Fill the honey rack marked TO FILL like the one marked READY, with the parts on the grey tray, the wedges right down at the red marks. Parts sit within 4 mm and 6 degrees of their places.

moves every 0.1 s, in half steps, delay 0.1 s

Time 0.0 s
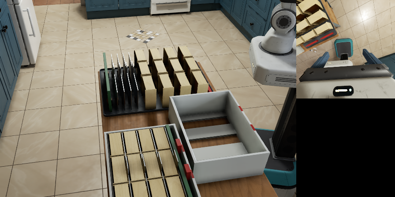C538 R569630630500600500516500599110e653546598

hold
B501500503
B503500512
B506500526
R498500499 B510500542
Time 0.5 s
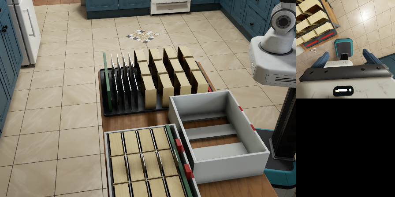C538 R568630629500600500515500599110e653546598

R499500497 B514501558
B516501571
B518501583
R500500500 B519502594
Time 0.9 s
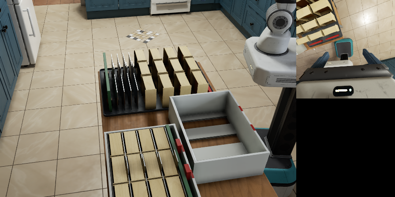C538 R559630617501600500503500600110e647546597

R499500497 B521503602
B521504608
B522505610
B523507607
